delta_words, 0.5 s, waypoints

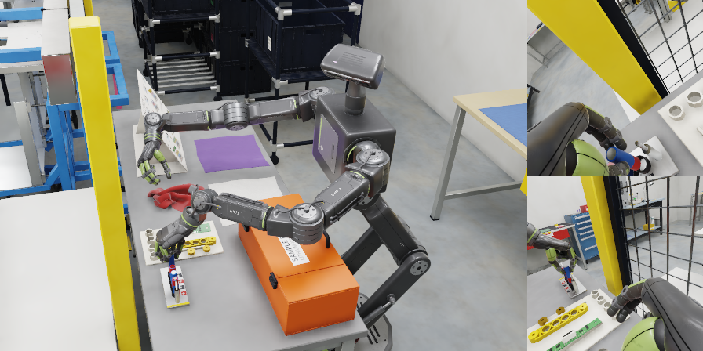R -309 1114 1652, 54 66 -52, -61 -12 -78, 40, tips 15 19 125, 24 74 125, 7 74 125, -10 40 66, -22 39 59. L -235 1162 1311, 1 100 1, 97 -1 25, 11, tips 15 -33 124, 23 -59 125, 6 -60 126, -10 -41 58, -22 -41 52. Base. Camera 1257, 2 55 83, 100 -3 0

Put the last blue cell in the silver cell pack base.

R left 1 down 1 away 1 tipaway 0 open 1t500500500m500500500r500500500l500500499 L down 2 close 11t501493498i499504499m500504498r500500500l501501501 B500500500
